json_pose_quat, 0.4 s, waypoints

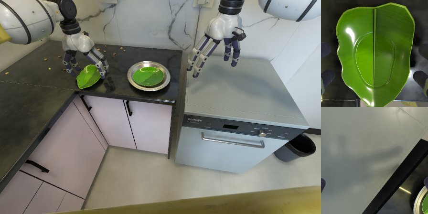R 772 -330 1012, 0 0 -100, -31 95 0, 202, tips 29 -117 235, 29 117 235, -29 116 235, -29 -116 235. L 936 361 898, 0 0 -100, -22 -98 0, 164, tips 30 95 235, 29 -95 235, -29 -95 234, -29 94 234. Camera 148 -7 1427, 66 -6 -75, -9 -100 0
{"right": {"position": [0.772, -0.330, 1.012], "rotation": [0.000, -0.159, 0.987, 0.000], "gripper": 0.202, "thumb": [0.029, -0.117, 0.235], "index": [0.029, 0.117, 0.235], "middle": [-0.029, 0.116, 0.235], "ring": [-0.029, -0.116, 0.235]}, "left": {"position": [0.936, 0.361, 0.898], "rotation": [0.002, -0.994, 0.111, 0.001], "gripper": 0.164, "thumb": [0.030, 0.095, 0.235], "index": [0.029, -0.095, 0.235], "middle": [-0.029, -0.095, 0.234], "ring": [-0.029, 0.094, 0.234]}}

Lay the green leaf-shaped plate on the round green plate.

{"right": {"position": [0.772, -0.329, 1.012], "index": [0.029, 0.116, 0.235]}, "left": {"position": [0.936, 0.361, 0.888], "rotation": [0.001, -0.994, 0.112, 0.000], "gripper": 0.158, "index": [0.029, -0.091, 0.235], "middle": [-0.029, -0.091, 0.235], "ring": [-0.029, 0.091, 0.235]}}
